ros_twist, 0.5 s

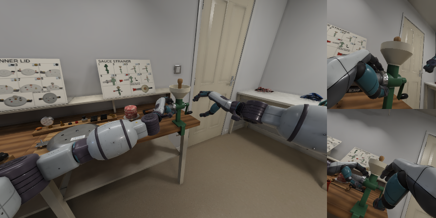R 850 -255 1025, 59 51 -62, 59 25 77, 76, tips 21 9 153, 30 106 155, 6 106 155. L 937 -109 995, 62 -68 -39, -71 -28 -64, 52, tips 22 -20 153, 30 -93 155, 5 -92 154. Base. Head -4 23. Camera 270 -6 1265, 92 -6 -39, -7 -100 0

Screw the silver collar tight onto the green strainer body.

right_twist: {linear: {x: 0.000, y: 0.000, z: 0.000}, angular: {x: 0.00, y: 0.00, z: 0.00}}
right_gripper: {position: 0.076}
right_thumb: {thumb_x: 0.000, thumb_y: 0.000, thumb_z: 0.000}
right_index: {index_x: 0.000, index_y: 0.000, index_z: 0.000}
right_middle: {middle_x: 0.000, middle_y: 0.000, middle_z: 0.000}
left_twist: {linear: {x: -0.004, y: -0.001, z: 0.000}, angular: {x: 0.29, y: -0.78, z: 0.00}}
left_gripper: {position: 0.037}
left_thumb: {thumb_x: 0.000, thumb_y: 0.000, thumb_z: 0.000}
left_index: {index_x: 0.000, index_y: 0.000, index_z: 0.000}
left_middle: {middle_x: 0.000, middle_y: 0.000, middle_z: 0.000}
cmd_vel: {linear: {x: 0.000, y: 0.000}, angular: {z: 0.000}}
head: {pan: 0.00, tilt: 0.00}
